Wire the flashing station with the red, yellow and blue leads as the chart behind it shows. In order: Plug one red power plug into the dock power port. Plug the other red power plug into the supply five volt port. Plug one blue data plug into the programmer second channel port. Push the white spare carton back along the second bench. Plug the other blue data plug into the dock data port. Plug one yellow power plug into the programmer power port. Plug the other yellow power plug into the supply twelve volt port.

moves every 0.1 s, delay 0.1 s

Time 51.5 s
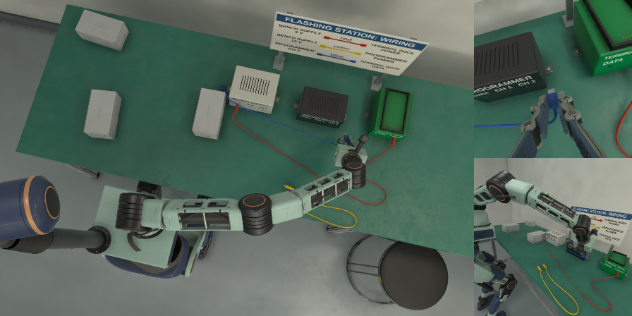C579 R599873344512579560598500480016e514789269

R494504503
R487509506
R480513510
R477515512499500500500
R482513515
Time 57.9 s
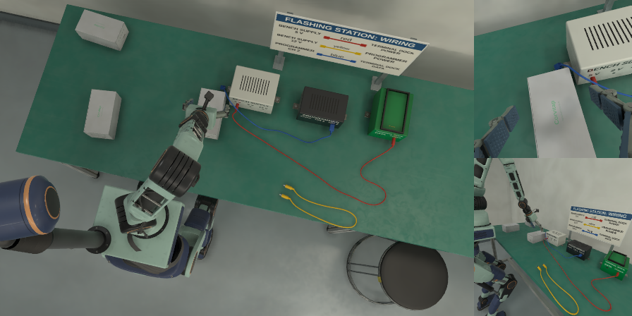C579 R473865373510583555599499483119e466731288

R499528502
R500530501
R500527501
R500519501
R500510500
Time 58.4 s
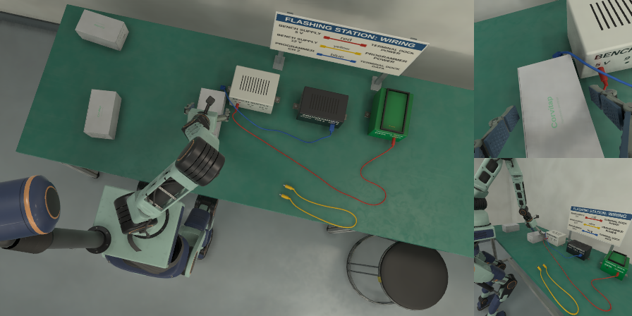C579 R473879374509583555599500483119e479741296

hold
hold
R500500500500500500469
R500500500
hold
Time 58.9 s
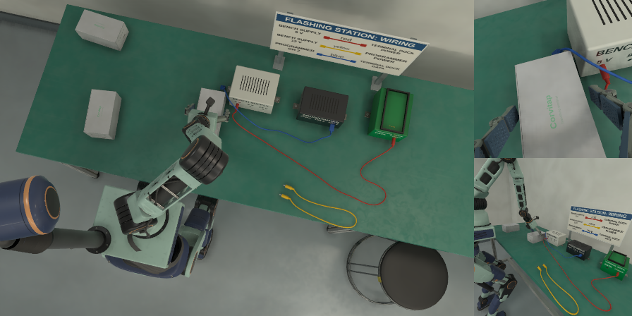C579 R473880374509583555599500483116e481744297

hold
hold
hold
hold
R500500500500500500492
hold
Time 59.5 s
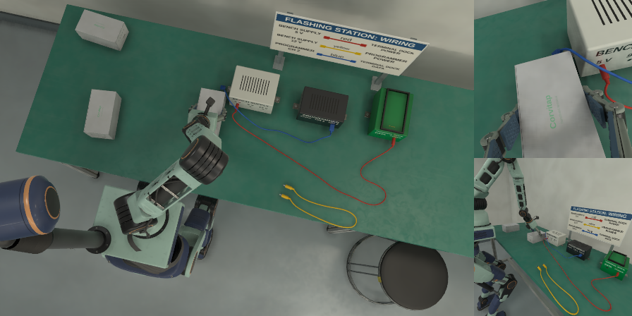C579 R473880374509583555599500483093e481743297

hold
hold
hold
R493494499
R485488499500499500500
R478489502500495500500
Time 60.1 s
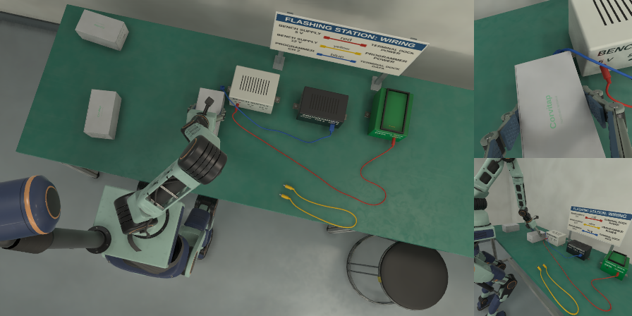C579 R471878373509583555599500483093e480743297

R475495504500491500500e496498501
R477499505500486500500
R481499504500483500500
R484500504500482500500
R486500505500482501500
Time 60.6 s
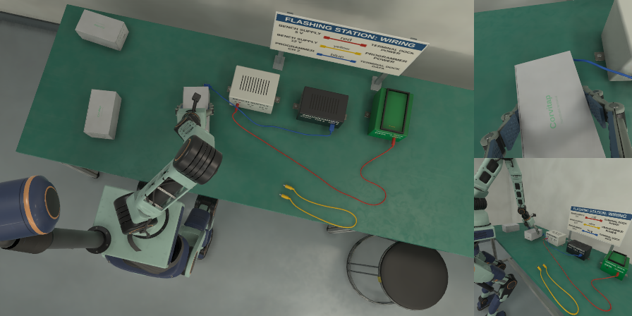C579 R458876376495583555600500509093e478741296

R486500504500482501500
R487500504500482500500
R488500504500482500500
R489500504500482500500
R488500503500482500500
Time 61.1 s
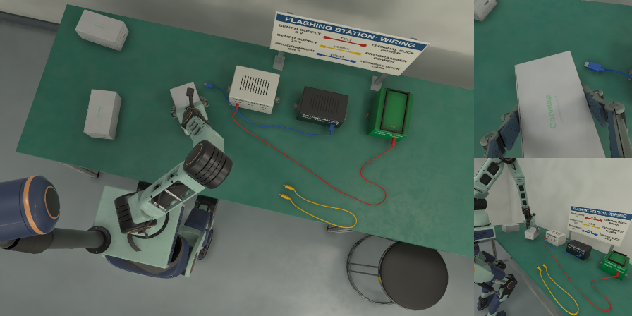C579 R452876378478583551592500539093e483745295

R488500503500482501500
R489500504500482501500
R489500504500482500500
R488500504500482500500
R488500504500482500500
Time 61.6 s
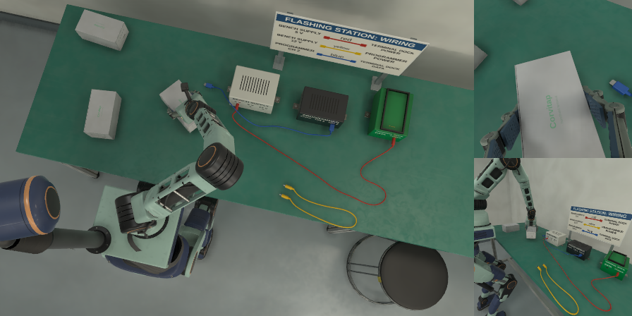C579 R445876380462583541573500568093e490751295

R488500504500482500500
R487500504500483500500
R486500504500482500500
R486500504500482500500
R485500506500482500500
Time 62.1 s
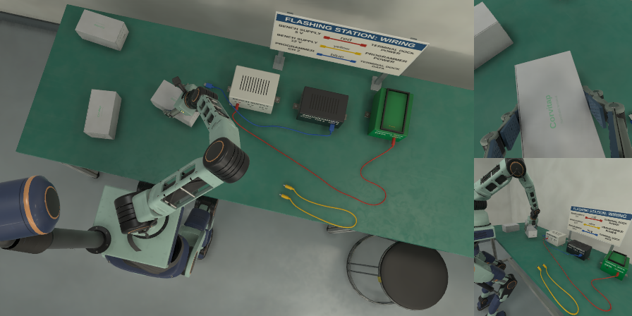C579 R438876382450583526546500589093e494758300

R483500507500483500500
R481503507500487500500
R480506507500492500500
R487509505500496500500
R495510502
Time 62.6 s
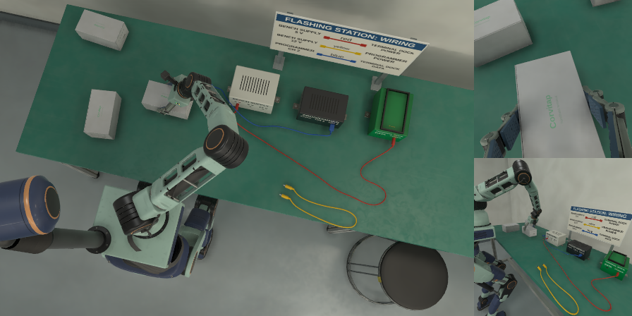C579 R429878385446583513524500597093e493765310

R499506500
hold
hold
R500501500499500500523
hold
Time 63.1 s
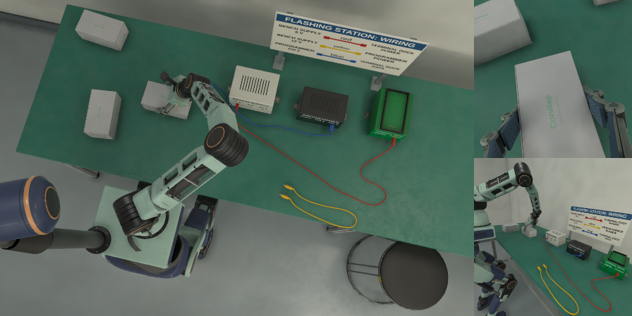C579 R428880385445583513523500597093e493767312

hold
hold
R500500500
hold
R500498500
R502491499
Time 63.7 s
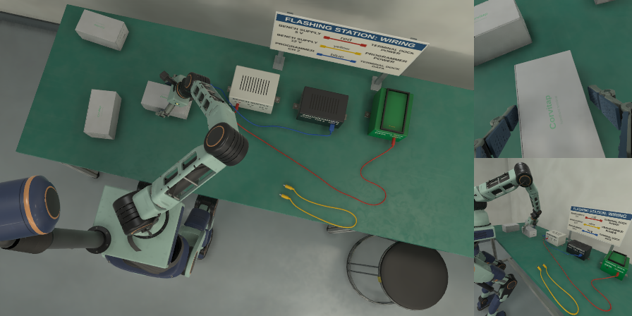C579 R428880385445583513523500597117e493767313

R505481498
R508469496
R509460492500501499500
R507455484500501498500
R505455475499501498500
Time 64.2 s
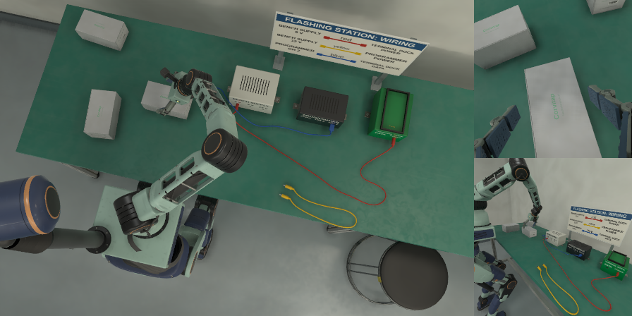C579 R431867383446583514524500597117e492758305

R508456471499501498500
R514460474498501498460
R528470489498501498460
R542482506498502498460
R548498520498502498460
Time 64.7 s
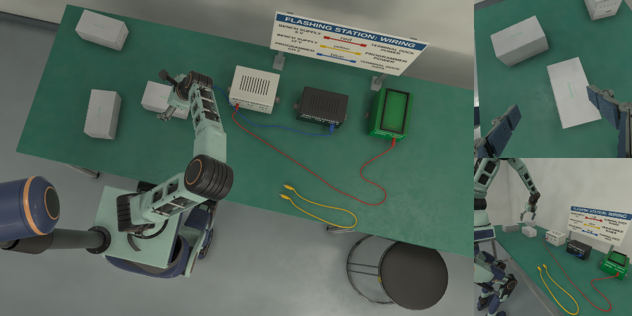C579 R439846372451586514527499596109e484743286

R545511527499501497460
R538522531499501497460
R532530532499502497463
R526537533499502497500
R521540533500502496500
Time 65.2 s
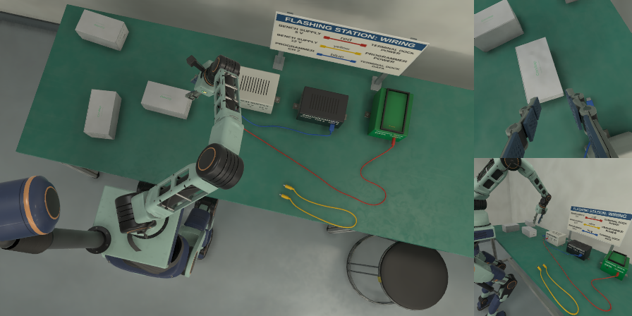C579 R461852386455588513530501595040e491753297

R517541531
R514539528500502497500
R510532522
R506523516
R503512508
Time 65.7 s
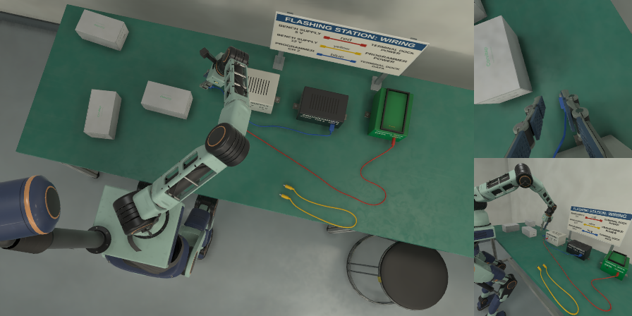C579 R469873402459590513532501595032e494771315

R501504503
hold
hold
R502508500501500501500
R504517499501501502500
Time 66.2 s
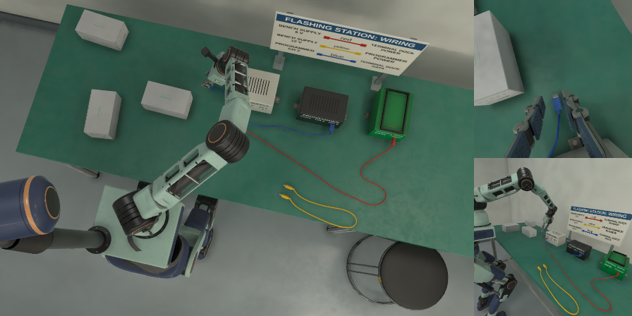C579 R470875403460590513532500595032e494771315

R505524499501501502500
R503526499
R502521500
R501513500
R500507500
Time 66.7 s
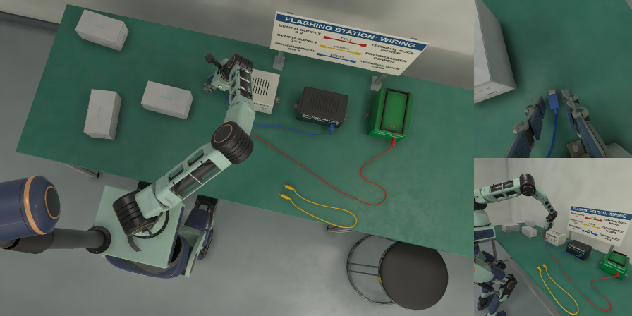C579 R472886403457589515533500594032e497779317

hold
hold
R500499499500500501468
hold
R500500500
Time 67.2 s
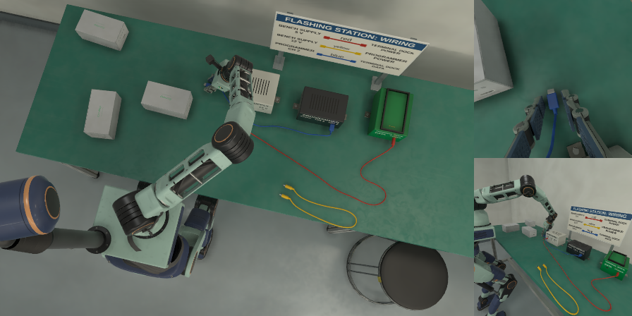C579 R472888403457589515533500594032e497780317

hold
hold
hold
hold
hold
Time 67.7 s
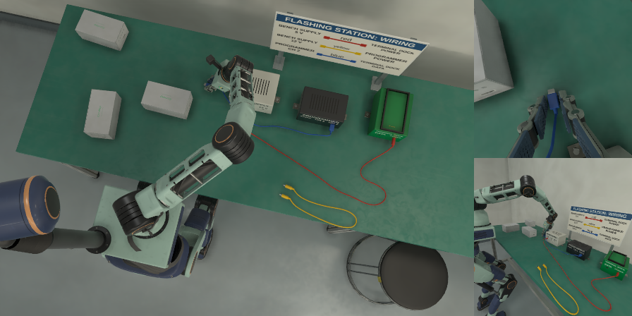C579 R472888403457589515533500594017e498780317

hold
hold
hold
hold
R500491500
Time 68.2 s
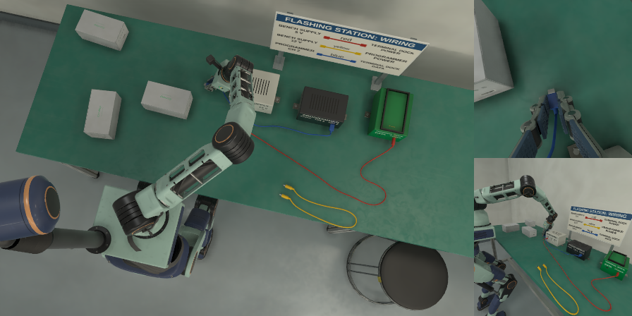C579 R472888403457589515533500594016e498780317

R500480500
R500468497
R498460494500500500500
R497454489
R495451484
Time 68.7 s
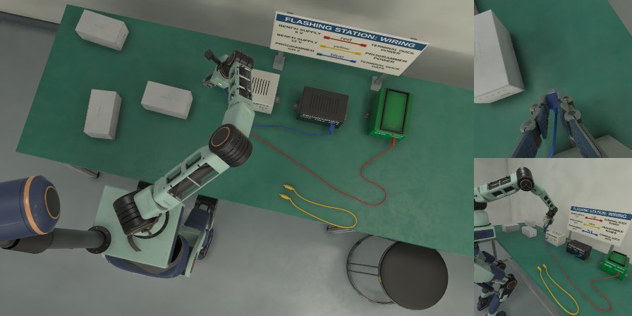C579 R471870401457589516534499594016e495768311

R495454477
R493461470
R491479462
R491496458
R492505464e500489473
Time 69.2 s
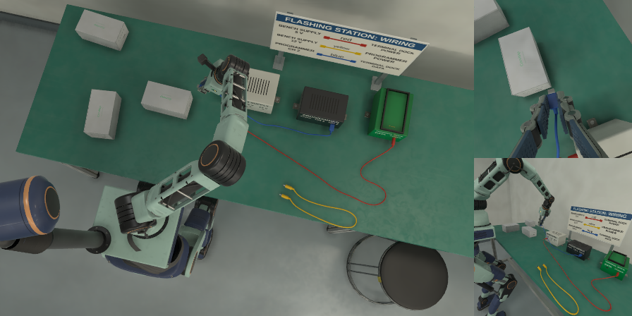C579 R468855383458589516534499594016e491752294

R494505475e501495483
R497504488e500498493
Re500500499
R500500500499500500500
hold
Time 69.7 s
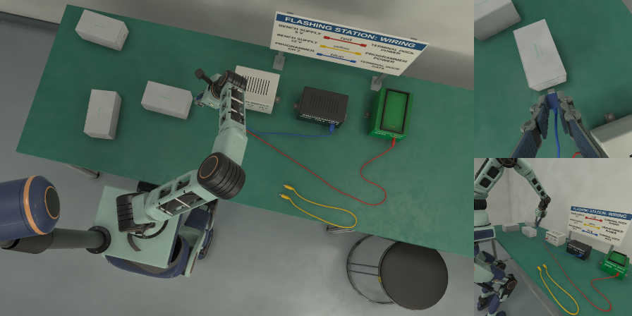C579 R466856377457589515533500594016e491750289

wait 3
B499499500
B498496500
B497492500
B495488500
B493485500
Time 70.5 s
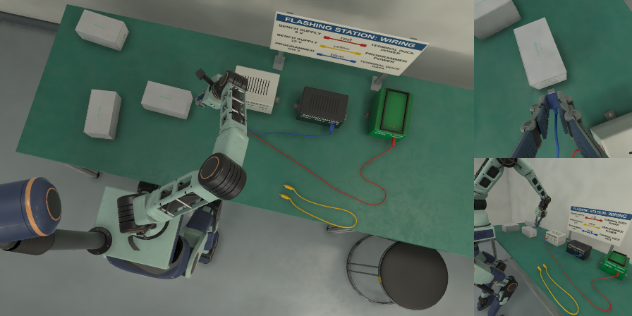C579 R467856376457589515533500594016e492750288

B492482501
B491479501
B490477500
B489474500
B488472500
